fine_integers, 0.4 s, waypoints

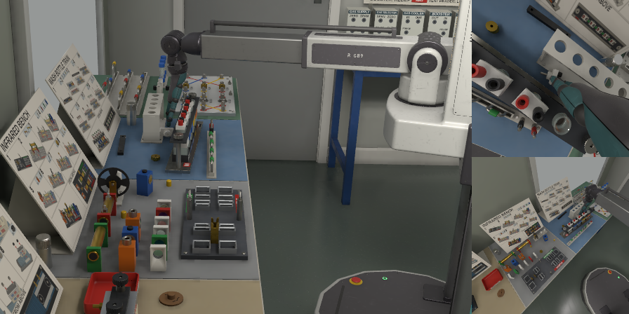R 758 -6 82, -70 -15 -69, 69 9 -72, 26, tips 56 104 75, 26 140 93, 4 149 97, -18 141 93, -40 120 81. Base. Camera 61 2127 849, 23 -90 -38, -96 -26 3
75832,-620,8213,-16398,-19150,8489,2588,5588,10378,7454,2597,13996,9274,431,14937,9702,-1761,14105,9251,-3981,12009,8093,0,0,0

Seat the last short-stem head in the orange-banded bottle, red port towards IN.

75796,-490,8706,-16191,-19101,8345,2583,5602,10379,7476,2702,14086,9186,435,14933,9756,-1800,14167,9269,-3977,12012,8088,-6,-7,0
